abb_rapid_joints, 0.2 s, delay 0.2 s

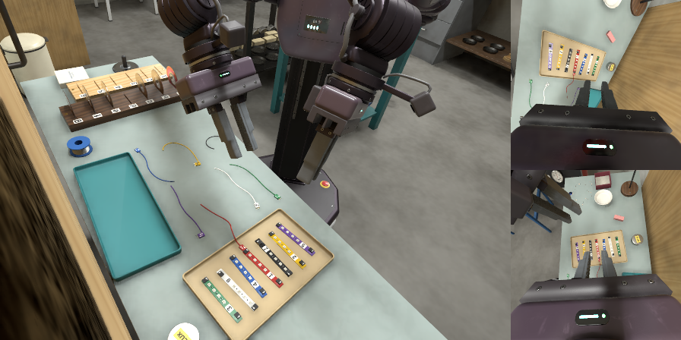R joints -52 146 52 77 -37 34 103, 685 -143 255, 40 47 -79, 75 -66 -3, 20. L joints 122 -8 -131 44 -48 41 45, 716 -39 255, 39 -24 -89, 81 -37 45, 20. Torso joints 635. Camera 1066 -99 578, -72 -4 -69, -14 99 10
T_ROB_R: MoveAbsJ [-52.4,146.2,51.8,76.8,-36.7,34.4,103.4], vmax, fine, tool0;
T_ROB_R: g_MoveTo 20.3;
T_ROB_L: MoveAbsJ [121.5,-7.5,-131.3,43.9,-47.9,41.3,44.6], vmax, fine, tool0;
T_ROB_L: g_MoveTo 20.1;
Set_torso [635.5];

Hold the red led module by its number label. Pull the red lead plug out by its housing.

T_ROB_R: MoveAbsJ [-61.0,145.7,62.5,72.2,-40.2,31.7,93.8], vmax, fine, tool0;
T_ROB_L: MoveAbsJ [118.7,-9.2,-135.2,38.5,-40.9,45.5,36.3], vmax, fine, tool0;
